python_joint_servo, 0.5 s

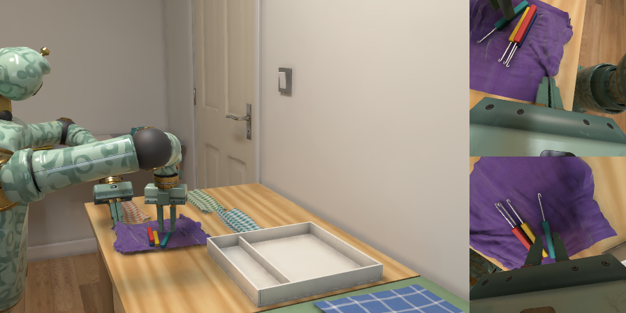R joints 118 14 -108 91 -105 89 -16, 532 -26 36, -1 0 -100, 90 -44 -1, 21. L joints 104 58 -103 131 -101 51 -35, 418 98 24, 0 -61 -79, -100 -1 1, 2. Torso joints 168. Base. Camera 189 -1307 521, 39 90 -21, 92 -40 -1
right.servo_j([2.067, 0.236, -1.884, 1.593, -1.828, 1.559, -0.279])
right.gripper.move(0.021)
left.servo_j([1.815, 1.008, -1.794, 2.288, -1.767, 0.886, -0.616])
left.gripper.move(0.002)
torso.move(0.168)
base.move(0.000, 0.000, 0.000)

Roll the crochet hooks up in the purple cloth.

right.servo_j([2.062, 0.222, -1.884, 1.574, -1.828, 1.558, -0.283])
right.gripper.move(0.020)
left.gripper.move(0.004)
